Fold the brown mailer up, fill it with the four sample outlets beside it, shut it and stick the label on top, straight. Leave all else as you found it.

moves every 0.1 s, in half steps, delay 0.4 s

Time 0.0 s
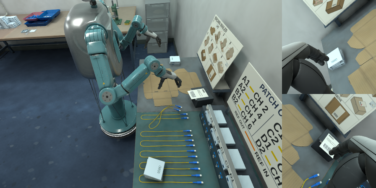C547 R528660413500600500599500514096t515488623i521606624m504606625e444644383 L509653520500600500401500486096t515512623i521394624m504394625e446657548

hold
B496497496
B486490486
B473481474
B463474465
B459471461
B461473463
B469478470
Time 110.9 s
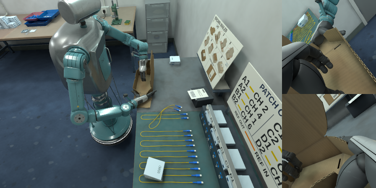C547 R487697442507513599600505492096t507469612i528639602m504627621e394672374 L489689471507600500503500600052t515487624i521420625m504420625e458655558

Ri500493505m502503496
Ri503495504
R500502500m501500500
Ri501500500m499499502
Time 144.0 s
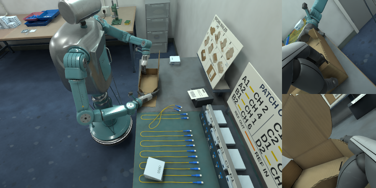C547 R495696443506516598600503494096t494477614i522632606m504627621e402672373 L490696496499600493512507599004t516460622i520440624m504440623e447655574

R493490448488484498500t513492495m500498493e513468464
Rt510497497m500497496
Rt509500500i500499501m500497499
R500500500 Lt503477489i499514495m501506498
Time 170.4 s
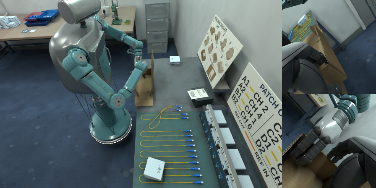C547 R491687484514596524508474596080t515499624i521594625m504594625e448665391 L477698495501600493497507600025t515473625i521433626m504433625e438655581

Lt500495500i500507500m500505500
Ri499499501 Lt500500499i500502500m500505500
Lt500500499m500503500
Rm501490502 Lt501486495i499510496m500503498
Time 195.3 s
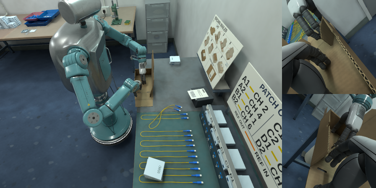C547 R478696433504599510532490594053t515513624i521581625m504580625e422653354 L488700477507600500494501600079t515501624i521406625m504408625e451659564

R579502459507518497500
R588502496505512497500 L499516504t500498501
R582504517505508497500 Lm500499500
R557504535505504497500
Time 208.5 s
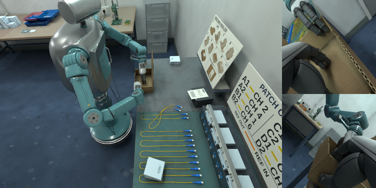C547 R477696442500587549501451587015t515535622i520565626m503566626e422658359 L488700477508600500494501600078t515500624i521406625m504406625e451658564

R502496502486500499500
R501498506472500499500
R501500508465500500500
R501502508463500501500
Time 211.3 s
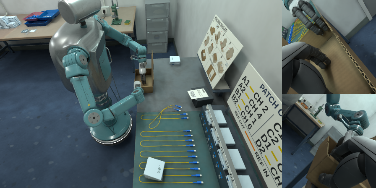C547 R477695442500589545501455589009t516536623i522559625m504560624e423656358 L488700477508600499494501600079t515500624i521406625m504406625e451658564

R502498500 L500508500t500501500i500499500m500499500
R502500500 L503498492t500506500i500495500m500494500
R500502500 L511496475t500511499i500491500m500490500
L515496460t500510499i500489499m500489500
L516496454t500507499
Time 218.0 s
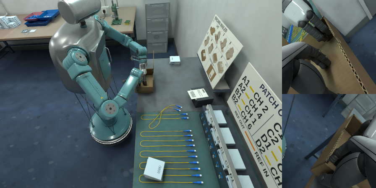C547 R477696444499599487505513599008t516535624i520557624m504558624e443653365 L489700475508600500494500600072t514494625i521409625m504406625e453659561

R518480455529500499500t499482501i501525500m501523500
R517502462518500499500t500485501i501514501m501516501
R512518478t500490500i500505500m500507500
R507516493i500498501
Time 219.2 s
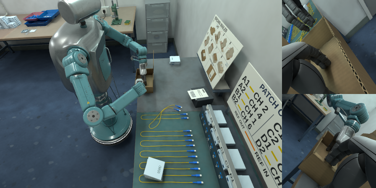C547 R481686434502596528505472596060t515509624i521584625m504585625e428647352 L489700475508600500494500600072t514495625i521408625m504406625e453659561

R501530496
R501528496i500498501m499496502
R501526496m499495502
R501526496i500496501m499494502
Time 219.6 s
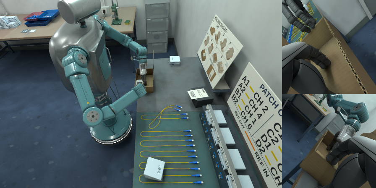C547 R482688434503595530505470595062t515509624i521586625m505587624e427648352 L489700475508600500494500600073t514495625i520408625m504406625e453659561

hold
R500522498489502504500t500496500i500499500m499497502 L502516502500502502500
R501500504481502505500t500490500i501506500m499504502 L514502499500508500500
R502474513473500505500t500485500i501513500m499512502 L530490491501514496500
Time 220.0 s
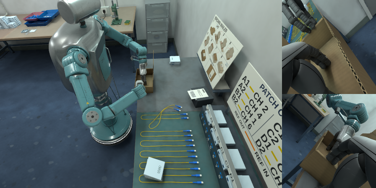C547 R481688434503595531505468595063t515509624i521587625m504588624e426648352 L489700475508600500494500600073t514495625i520408625m504406625e453659561

R503452519471500503500t500483499i501521498m499521501 L535488478498516487500
R501440518473500501500t500487499i500514498m500517499 L527494464499516484500i500499500
R498460510484500501500m501508499 L522500459499514482500t500501500
Ri499499500 L524502460498514479500
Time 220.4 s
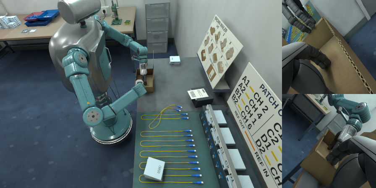C547 R482686434501597523505477597076t515501624i522593626m504591627e430647353 L492699474509600500499500600078t515499625i521407625m504406625e455658560

Rm501499499 L526502460498514479500
R502500498500502500500 L525502462498514479500
R518496493499514504500 L529500475
R537492488501528506500 L534500490
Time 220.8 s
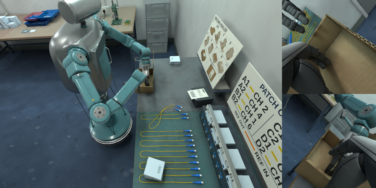C547 R482678436501599511506489599096t515488623i522605625m504607626e437644354 L497698467520598498509500600079t515500625i521406625m504406625e458657555

R545490486503534507500 L538500495500498500500
R546490484501536508500 L539502497
R546490484501536508500 L539500497500498498500
R546490484501534506500 L539500499500498498500
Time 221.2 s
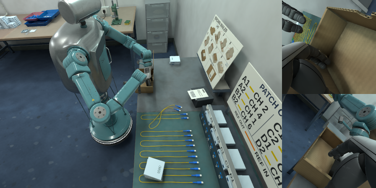C547 R484677435499599510513490599096t515488623i521601626m504606625e437644354 L503698460530595495516500599079t515501625i521406625m504406625e461657549

R544490484501534506500 L537500497500498500500
R544490484501536506500 L537500497
R546490484501536508500 L537502497500498500500
R541490485501532506500 L535502496
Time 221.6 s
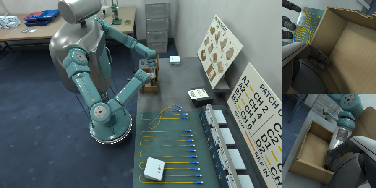C547 R494675432496599512539490592096t515488623i521601626m504606625e438643355 L511698460531595496515500599079t515501625i521406625m504406625e463655545

R526494492501520504500 L523500498
R509498497
hold
hold
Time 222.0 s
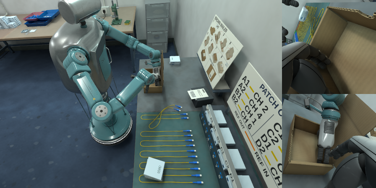C547 R503673428494599514561493579096t515488623i521601626m504606625e440642355 L519699459530595496514500599079t515501625i521406625m504406625e466652540

hold
L500502500500498500500
hold
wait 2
B501499500
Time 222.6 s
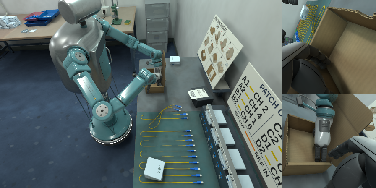C547 R505672428494599515566493575096t515488623i521601626m504606625e441642356 L521698459530595496514500599079t515501625i521406625m504406625e467651539

B503498500
B505498500
B506497500
B507496500
B508496500
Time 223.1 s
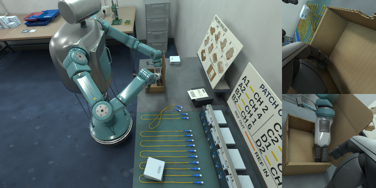C547 R506672427494599514566493575096t515488623i521601626m504606625e441642355 L522698458531595496513500599079t515501625i521406625m504406625e468652538

B509496500
B509496500
B508496500
B508496500
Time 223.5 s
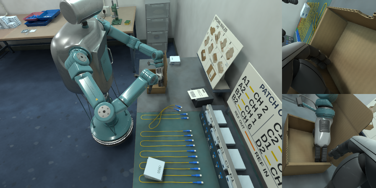C547 R508672426494599514566493575096t515488623i521601626m504606625e444642354 L524699457531595496513500599079t515501625i521406625m504406625e470652537

B507496500
B506497500
B505498500
B503498500
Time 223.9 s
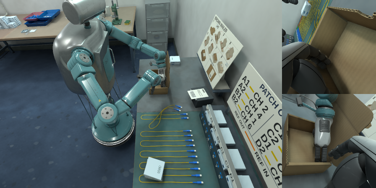C547 R513672424494599514566493575096t515488623i521601626m504606625e448642352 L529699455530595496513500599079t515501625i521406625m504406625e474652535

B502499500
hold
hold
hold
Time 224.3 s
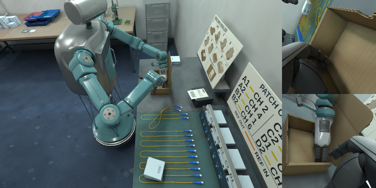C547 R515672423494599514566493575096t515488623i521601626m504606625e450642351 L531699454530595496513500599079t515501625i521406625m504406625e476652534

hold
hold
hold
hold
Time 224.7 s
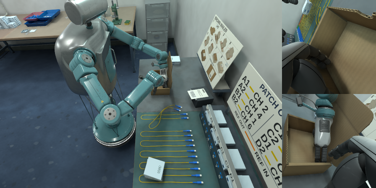C547 R515672423494599514566493575096t515488623i521601626m504606625e451642351 L531699454530595496513500599079t515501625i521406625m504406625e477652533

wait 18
R495502460502512500500 L481470517499486506500t500503500i500497500m500497500
R488504419504524501500 L463440534500474512500t500509499i500494500m500491500
R483504401504530503500 L456426541499468514500t500511498i500489499m500488500
R483504401504530503500 L456430541499466514500
R485506402504530503500 L460440550497462518500t500504499
R485506402504530503500 L465452557492456519500
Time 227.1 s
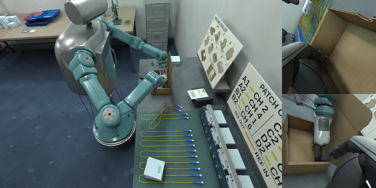C547 R515673420494599515568493573096t515488623i521601626m505606625e448642349 L530696455529596497509500600081t515501625i521405625m504406625e477652536

R485504402504530503500 L474470562489450518500
R487504402504530503500 L484488564487448518500
R487504402504530501500 L488496565486450520500
R485506404504530501500 L490498565485450518500
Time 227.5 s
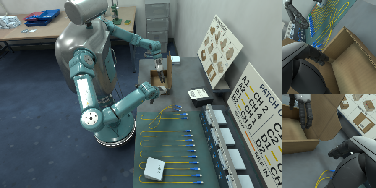C547 R512673399497598519583492556096t515488623i521601626m505606625e433633338 L520682464519598502484501599096t515512623i521394624m504394625e474651548

R485506404504530503500 L488498567485448518500
R485504402504530503500 L488500567485448518500
R485504402504530503500 L491502570485448514500
R485506402504530503500 L493504572486448512500
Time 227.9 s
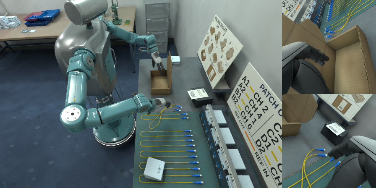C547 R508674375501597523594491533096t515488623i521601626m505606625e419612330 L515678480504600496445506583096t515512623i521394624m504394625e464653562

R485504402504530503500 L495506574486448510500
R485504402504530503500 L497506575486446508500
R485506402504530503500 L502506578486446508500
R485506404504530503500 L514506580487450506500
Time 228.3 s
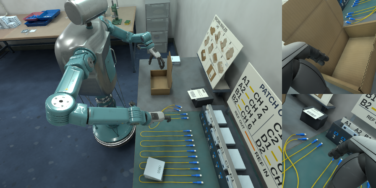C547 R505675355504597526599492511096t515488623i521601626m505606625e415598331 L513678494497599484417507555096t515512623i521394624m504394625e452655572

R485506404504530503500 L548504574491464504500
R485504404504530501500 L580502563495478503500
R485506402504530501500 L600498553498492502500
R486506410502528502500 L608496544
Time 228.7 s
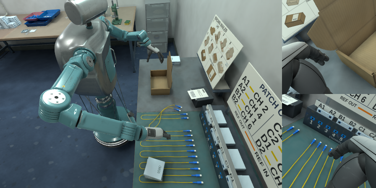C547 R502676336508596527599494491096t515488623i521601626m505606625e413596331 L513678508499596474403505522096t515512623i521394624m504394625e443654579

R490504443502518502500 L611496540500502498500
L609496540500504498500
L608496542
R500500500498500500500 L603494539502502498500
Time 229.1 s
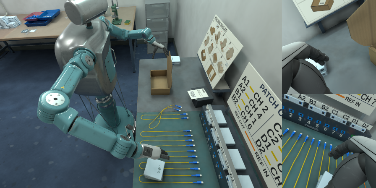C547 R499677315514595528595495470096t515488623i521601626m505606625e411598331 L528679522502595469400503504096t515512623i521394624m504394625e445652579

L563498522502502498500
L523498506
hold
hold
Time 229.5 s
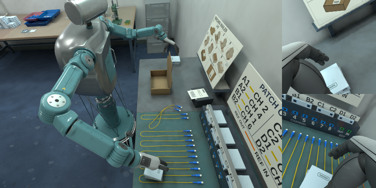C547 R498677308515595528592497462096t515488623i521601626m505606625e412599330 L551678530501595468400503506096t515512623i521394624m504394625e459649572

hold
hold
hold
Li499500500m500507500
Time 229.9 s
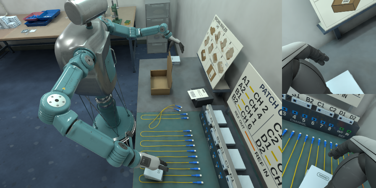C547 R498677308515595527592496462096t515488623i521601626m505606625e412599330 L559677533501595469400503507096t515512623i521394624m504394625e466646568

Li497500500m500533494
Li496500499m501556473
Li495500499m502552457
Lm504530460
hold
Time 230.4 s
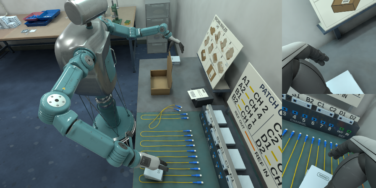C547 R498678308515595527592496462096t515488623i521601626m505606625e412599330 L559677533501595469400504507096t515512623i520394624m504404625e465646568

hold
Lm500501494
Lm500500495
hold
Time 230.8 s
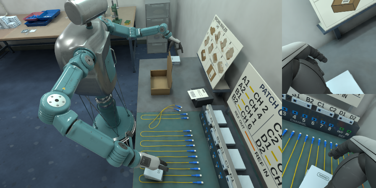C547 R498677308515595527592496462096t515488623i521601626m505606625e412599330 L559677533501595469400504507072t515512623i515395623m506456583e465646568

hold
Rm500497500
Ri498505498m499481498
Ri496504498m500452483
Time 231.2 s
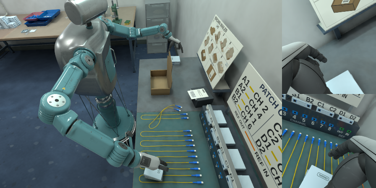C547 R498678308515595527592496462096t515488623i521601626m505606625e412599330 L559677533501595469400504507071t515512623i515394623m506456574e465646568

Ri495504498m501443459
Rm502459454
Rm502483466
hold
hold
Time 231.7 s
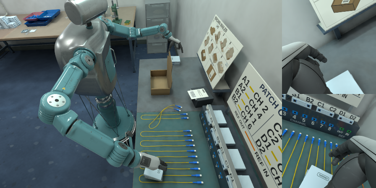C547 R498678308515595527592496462078t515488623i517602625m505560609e412599330 L559677533501595469400504507071t515512623i515394623m506456574e465646568

hold
Rm500500499
hold
hold
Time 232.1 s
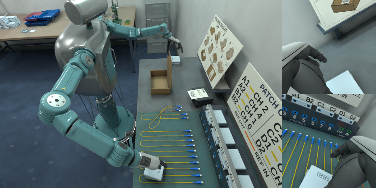C547 R498678308515595527592496462070t515488623i516601625m506543574e412599330 L559677533501595469400504507071t515512623i515394623m506456574e465646568

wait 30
R501532494500496500500t500502501i499502500 L500532500t500496501i500505502
R504562491500492500500t501501500i500503499 L500562500t500499501i500501501
R506570491500490500500t500501500 L500570500500502500500
R504558491 L502560502t500501500
R499544494500496500500 L500544502t500501500
R498532498 L498532500
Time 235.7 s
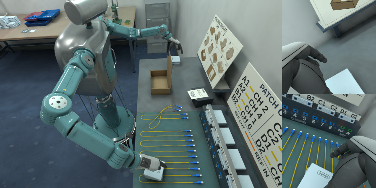C547 R498682308514595528593496464070t515488623i515602625m506543574e412601330 L559682533501595469400503507069t515511623i515396624m506456574e465647568

L500516500
R500506500
hold
R500500500
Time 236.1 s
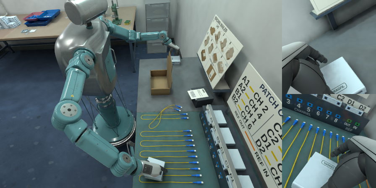C547 R499693306513595529595496468070t515489623i515604624m506543574e417611330 L559693534501595469400504508070t515511623i515395624m506456574e464651565

hold
hold
R500498500
hold
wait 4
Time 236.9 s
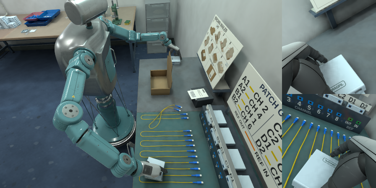C547 R499694306513595528595496468070t515489623i515604624m506543574e418613330 L559694534501595469400504508070t515511623i515395624m506456574e464652565

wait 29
Rt500506501i499492501 Lt500497501i500504501
Rt500507501i499491501 Lt500495501i500505501
Ri500492501 Li500505501
Ri500494500 Lt500494500i500506500
Rt500503502i500495501 Lt500495500i500506500
Rt500509503i500489502m500500497 Lt500495500i500505500
Rt500515503i501484502 Lt500498500i500502500
Rm500500497 Lt500492501i500507501m500500499
